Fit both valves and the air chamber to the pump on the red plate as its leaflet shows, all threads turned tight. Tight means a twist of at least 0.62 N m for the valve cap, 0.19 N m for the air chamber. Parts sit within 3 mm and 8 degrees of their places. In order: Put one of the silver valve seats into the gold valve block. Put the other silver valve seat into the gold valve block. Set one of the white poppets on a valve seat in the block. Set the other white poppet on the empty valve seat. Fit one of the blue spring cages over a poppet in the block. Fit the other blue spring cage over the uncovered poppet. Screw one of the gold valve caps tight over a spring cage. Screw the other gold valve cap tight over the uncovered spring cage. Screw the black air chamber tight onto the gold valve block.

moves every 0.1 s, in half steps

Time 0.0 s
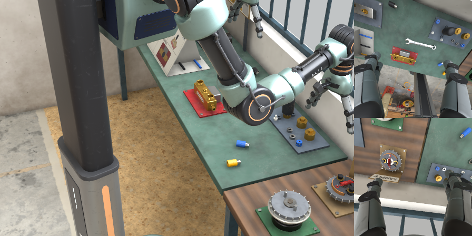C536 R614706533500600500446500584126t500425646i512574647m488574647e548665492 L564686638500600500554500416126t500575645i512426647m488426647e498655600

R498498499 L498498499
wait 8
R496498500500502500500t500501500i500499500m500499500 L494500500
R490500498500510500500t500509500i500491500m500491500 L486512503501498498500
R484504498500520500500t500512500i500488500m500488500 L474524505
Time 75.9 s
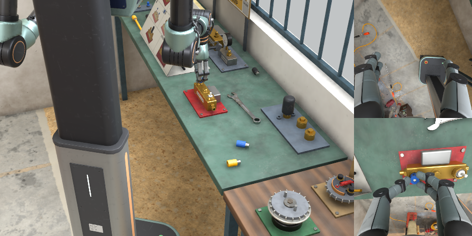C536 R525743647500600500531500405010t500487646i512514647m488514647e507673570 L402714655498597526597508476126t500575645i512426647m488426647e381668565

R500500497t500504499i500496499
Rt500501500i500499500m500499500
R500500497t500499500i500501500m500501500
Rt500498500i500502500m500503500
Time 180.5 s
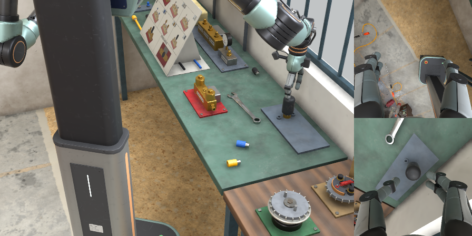C536 R603732607499600500546500589054t500464645i512535646m488535646e572641542 L402714655498597526597508476126t500575645i512426647m488426647e381668565

hold
hold
hold
R497510500
R497526500
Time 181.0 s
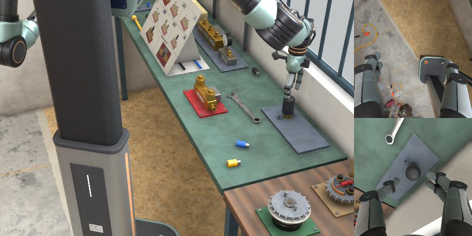C536 R603732607499600500546500589054t500464645i512535646m488535646e571642542 L402714655498597526597508476126t500575645i512426647m488426647e381668565

R497538500
R497544500500502497500
R498534499
R497520498
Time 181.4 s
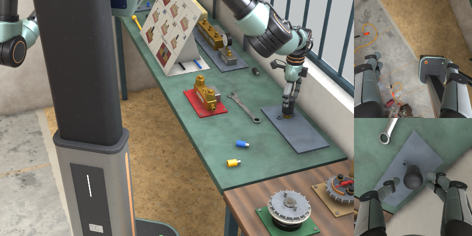C536 R603742607500600500547500589054t500464645i512535646m488535646e566649546 L402714655498597526597508476126t500575645i512426647m488426647e381668565

hold
R497500498500500500500
R498498499
Rt500504500i500496500m500496500
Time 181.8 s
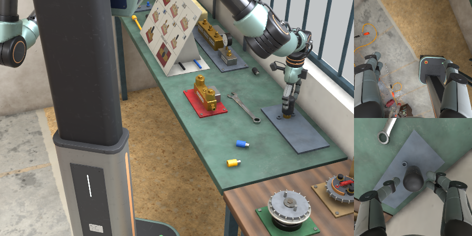C536 R603743607500600500546500589054t500464645i512535646m488535646e565650546 L402714655498597526597508476126t500575645i512426647m488426647e381668565

Rt500505500
Ri500495500m500495500
Rt500505500i500495500m500496500
Rt500505500i500495500m500495500
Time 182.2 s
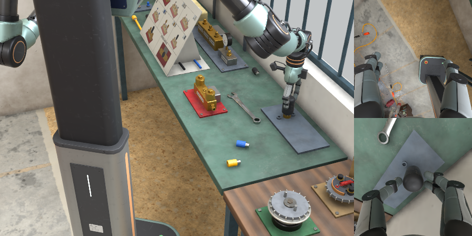C536 R603743607500600500546500589043t500469645i512530646m488530646e565650546 L402714655498597526597508476126t500575645i512426647m488426647e381668565

Rt500505500i500496500
Rt500505500i500496500m500496500
Rt500505500i500496500m500496500
Rt500499500i500496500m500496500
Rt500503499i500498500m500498500
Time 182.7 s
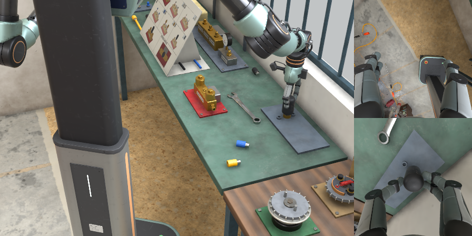C536 R602743607500600500546500589036t500473646i512526647m488526646e565650546 L402714655498597526597508476126t500575645i512426647m488426647e381668565

Rt500511496i500493498m500493498
Rt500520494i500488497m500489497
Rt500521493i500486496m500486496
Ri500485496m500485496
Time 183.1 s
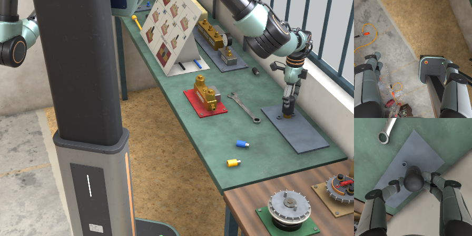C536 R603743607500600500546500589033t500475645i512525646m488525646e565650546 L402714655498597526597508476126t500575645i512426647m488426647e381668565

hold
hold
R498486499
R498474499
R498458499
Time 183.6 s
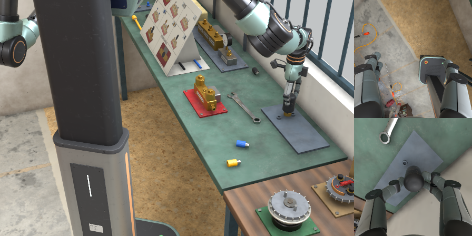C536 R603740607500600500546500589033t500475645i512525646m488525646e566648545 L402714655498597526597508476126t500575645i512426647m488426647e381668565

R497440500500496500500
R496422499500478500500
R485414504500460500500
R454434515500452500500
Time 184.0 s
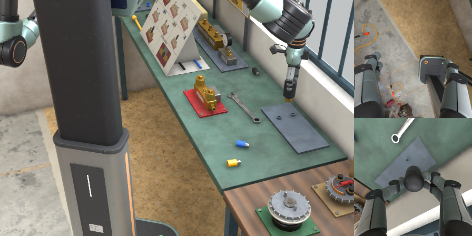C536 R600724608501600500527500596033t500475645i512525646m488525646e575635540 L402714655498597526597508476126t500575645i512426647m488426647e381668565

R424462528502450501500
R409484534499450502500
R405494536499450502500
R405496536500450500500
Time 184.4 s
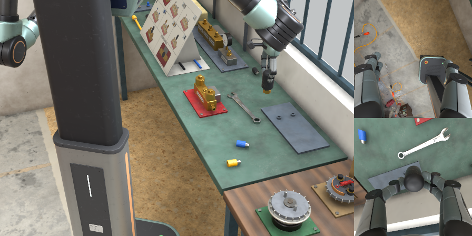C536 R584721614500600500495500600033t500475645i512525646m488525646e571640539 L402714655498597526597508476126t500575645i512426647m488426647e381668565

R403496535500450500500
R406496534500452500500
R405498536502452501500
R403498535500452500500
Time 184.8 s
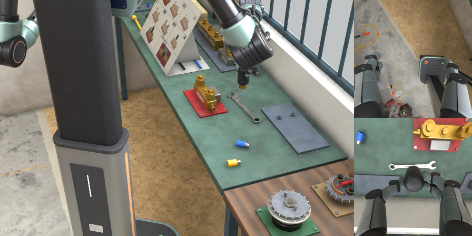C536 R561721623500600500454500589033t500475645i512525646m488525646e555657543 L402714655498597526597508476126t500575645i512426647m488426647e381668565

R401498535500450500500
R402496536500450500500
R408498535500450500500
R416502531500450500500
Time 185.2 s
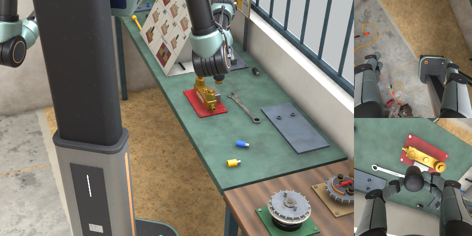C536 R540721631500600500424500565033t500475645i512525646m488525646e530670552 L402714655498597526597508476126t500575645i512426647m488426647e381668565

R425506526500450500500
R447516517500456500500
R471526508500466500500
R489518502500480500500
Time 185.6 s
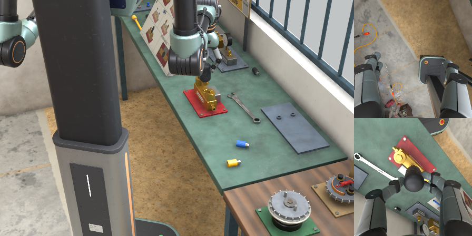C536 R530725635500600500409500542033t500475645i512525646m488525646e513673557 L402714655498597526597508476126t500575645i512426647m488426647e381668565

R498506499500492500500
hold
hold
hold
hold
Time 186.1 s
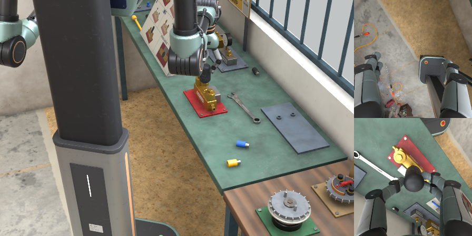C536 R530726635500600499408500539033t500475645i512525646m488525646e512673558 L402714655498597526597508476126t500575645i512426647m488426647e381668565

hold
hold
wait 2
R501508496
R504516495502500501500
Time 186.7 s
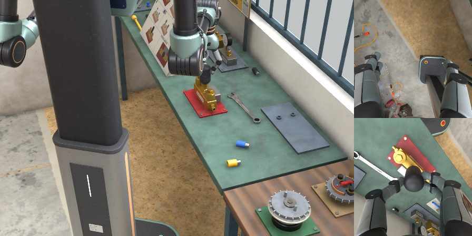C536 R530728634500600499408500539033t500475645i512525646m488525646e512673557 L402714655498597526597508476126t500575645i512426647m488426647e381668565

R502514497
R500510497
R498508499
R500506497
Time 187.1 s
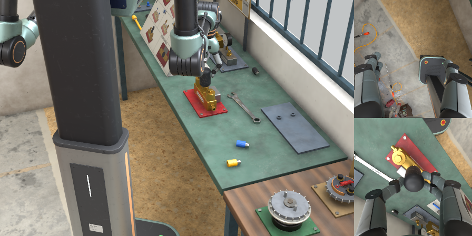C536 R530730634499600500408499539033t500475645i512525646m488525646e513673557 L402714655498597526597508476126t500575645i512426647m488426647e381668565

R500504497
R500504497
hold
hold
hold
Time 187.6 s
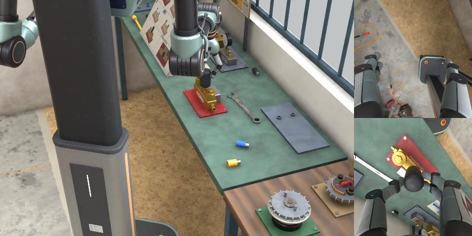C536 R530731634499600500408499539033t500475645i512525646m488525646e513673557 L402714655498597526597508476126t500575645i512426647m488426647e381668565

R499500502500544500500t500522492i500482494m500482494
R499500502500586500500t500523491i500481493m500481493
R499502502500602500500
R500500500500604500500t500524491
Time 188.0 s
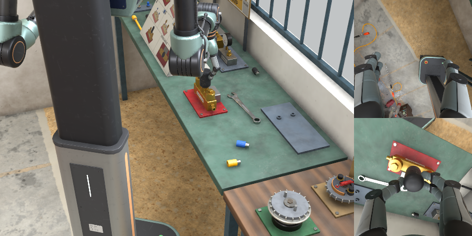C536 R530731634499600500438500578032t500475645i512524646m488524646e513673557 L402714655498597526597508476126t500575645i512426647m488426647e381668565

R502500501500606500500t500526490i500480493m500481493
R502500501500606500500m500480493
R502500501500604500500
R502500501500604500500
